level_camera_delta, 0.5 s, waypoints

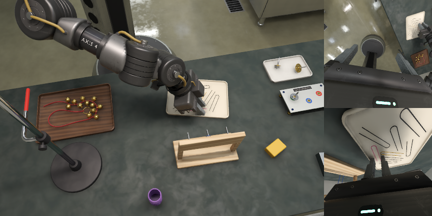R 102 649 359, 50 86 -6, 12 0 99, 17. L 180 281 700, 0 100 0, -57 0 -82, 110. Camera 669, -2 87 48, 100 2 0

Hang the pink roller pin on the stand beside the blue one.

R501501500501500501493 L500500500
